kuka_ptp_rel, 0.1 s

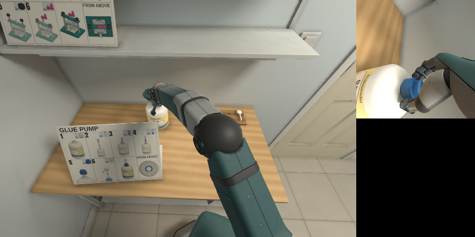R joints -61 50 67 16 -35, 441 662 188, 42 5 -90, 3 100 7, 52, tips 15 13 124, 21 80 125, 4 80 125. Torso joints 581. Base. Head 34 50. Camera 4 216 779, 53 36 -77, 56 -83 0

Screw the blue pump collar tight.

GRIP(46.0)
SET_thumb({thumb_x 0.0, thumb_y 5.4, thumb_z 0.0})
SET_index({index_x 0.0, index_y -4.9, index_z 0.0})
SET_middle({middle_x 0.0, middle_y -5.5, middle_z 0.0})
